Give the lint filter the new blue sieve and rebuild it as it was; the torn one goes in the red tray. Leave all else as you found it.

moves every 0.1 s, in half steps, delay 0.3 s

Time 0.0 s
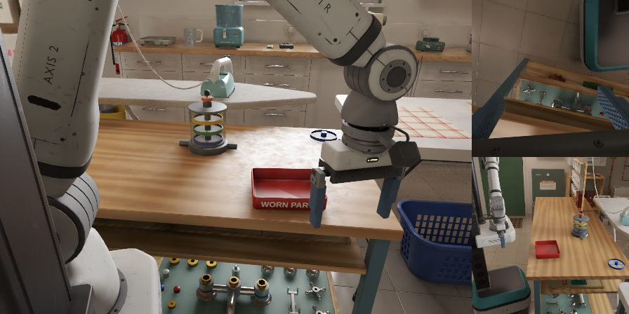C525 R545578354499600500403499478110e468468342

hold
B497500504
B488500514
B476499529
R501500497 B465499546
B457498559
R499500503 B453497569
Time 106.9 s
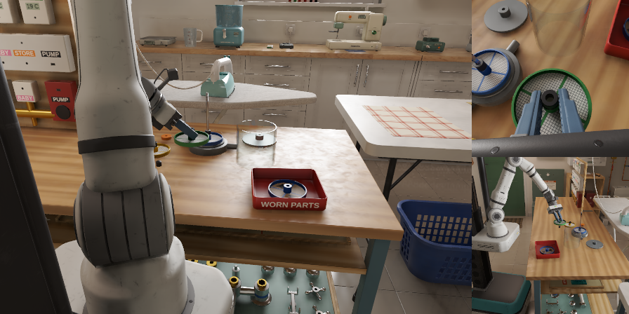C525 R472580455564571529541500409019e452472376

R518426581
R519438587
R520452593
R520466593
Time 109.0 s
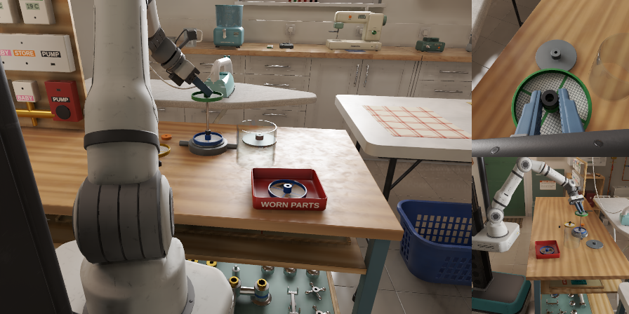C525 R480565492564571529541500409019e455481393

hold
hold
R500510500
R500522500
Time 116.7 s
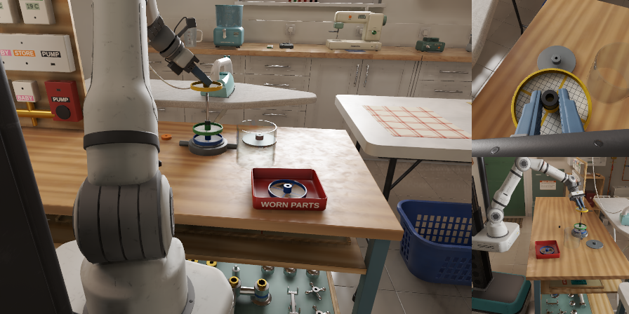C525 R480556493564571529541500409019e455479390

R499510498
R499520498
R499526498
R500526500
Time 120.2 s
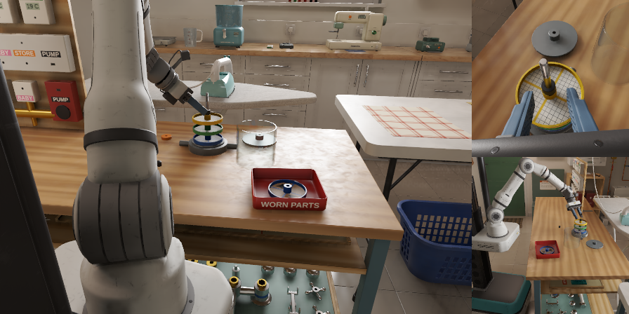C525 R474575489564572529541500409035e452483395

R579496419483500536500
R589504425482500539500
R594508434480500540500
R599510443482500539500
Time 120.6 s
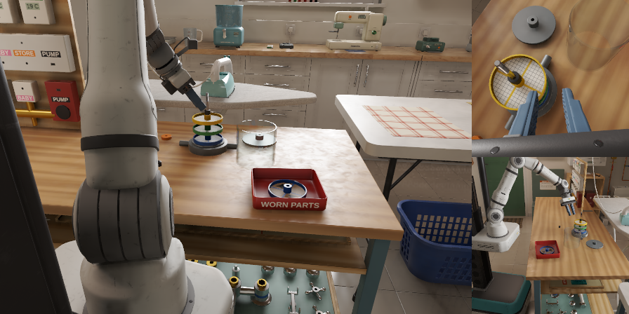C525 R479569471548585522541500409028e461472376

R603512450482500539500
R605516458483500536500
R602520471485498531500
R587526485489498522500
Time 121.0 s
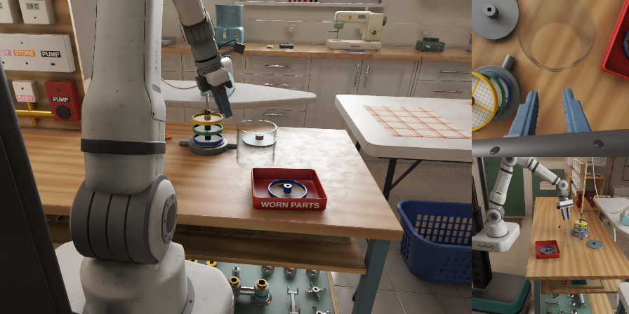C525 R496570460525596512541500409028e469470372

R564528498492500515500
R535518502
R513508502
R500500500
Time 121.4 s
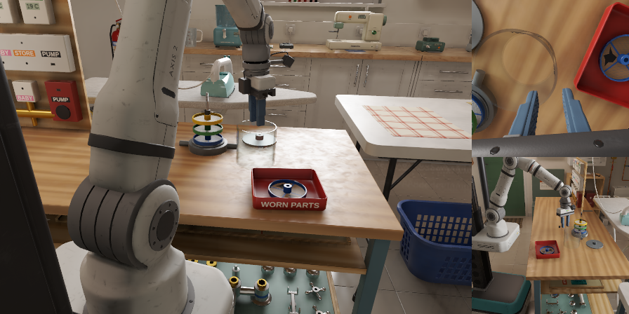C525 R516574454503600502541500409028e481473376

hold
hold
R498518501
R498538501
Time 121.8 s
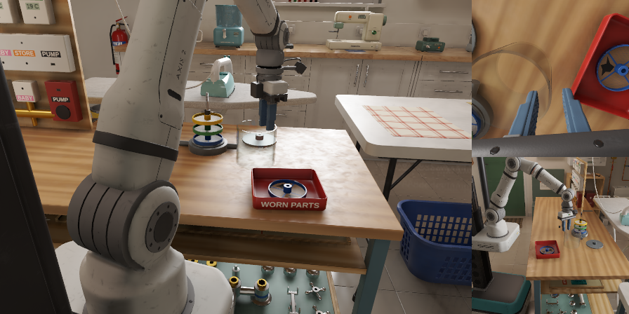C525 R521576454500600500541500409028e484475379

R498546501
R500536500
R499520498
R500508500
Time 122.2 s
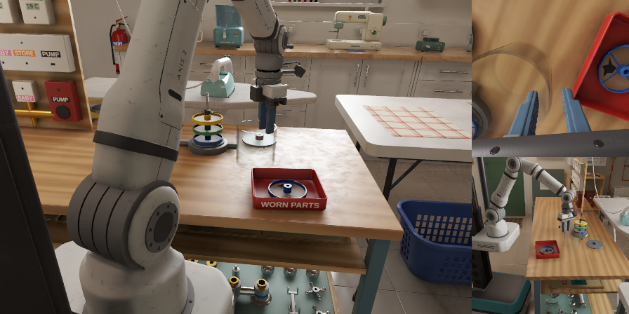C525 R521581454500600500541500409028e485477382

R500500500
R500500500500500500472
hold
hold
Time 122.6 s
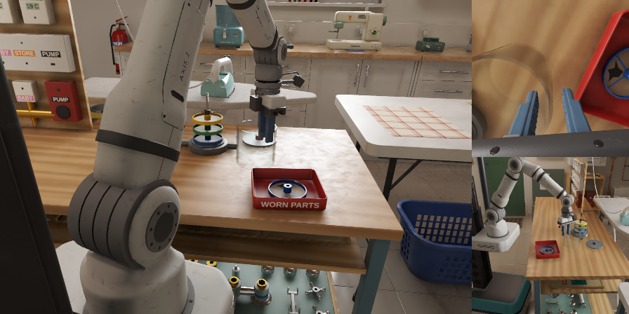C525 R521585454500600500541500409028e486477383

R500498500
hold
hold
hold
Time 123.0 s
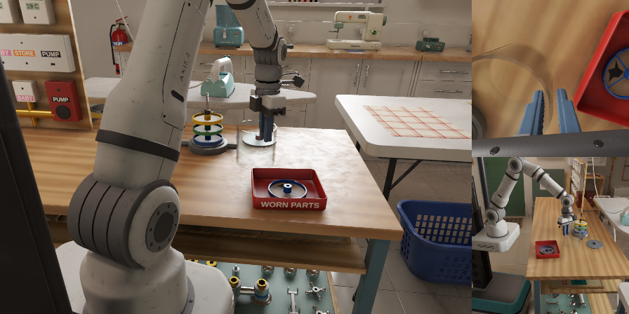C525 R521585454500600500541500409010e486477383

hold
R500468500
R500434500
R496402500
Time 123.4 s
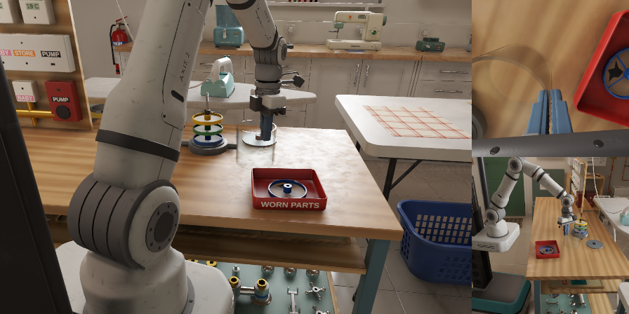C525 R521585454500600500541500409003e486477383

R490390503
R482386512
R472388519
R459396526
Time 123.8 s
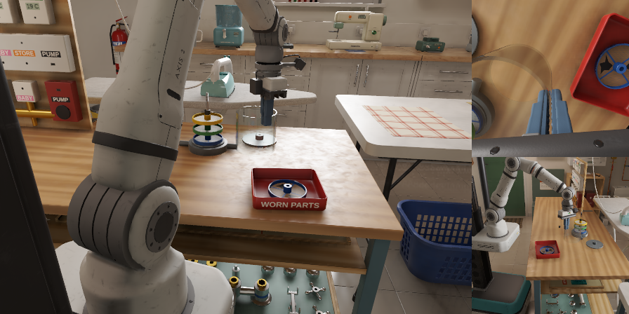C525 R520571454501600500541500409003e484475379

R450402533
R438414542501500502500
R431424548
R423436555
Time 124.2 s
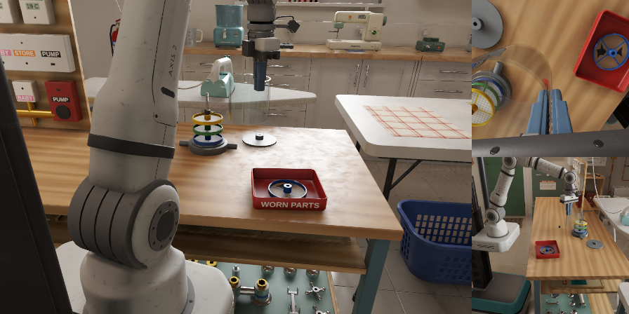C525 R512547460501600500541499409003e479472374

R417448558
R414466559
R416486556
R438510542
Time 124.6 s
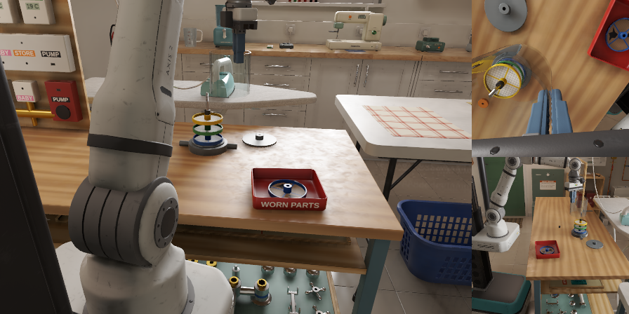C525 R499535469500600500541500409003e476473378

R466528525
R489524508
R496510502
hold
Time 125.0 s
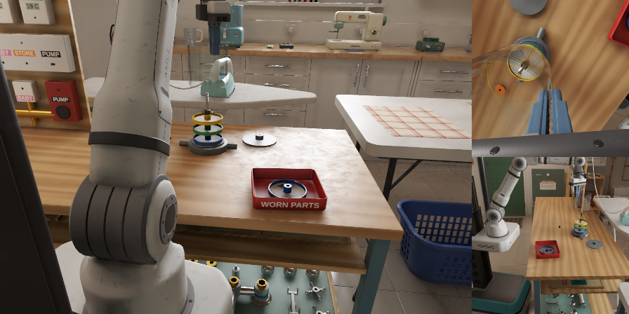C525 R485533479500600500541499409003e471477386

hold
hold
R500526500
R501558502
R499590503
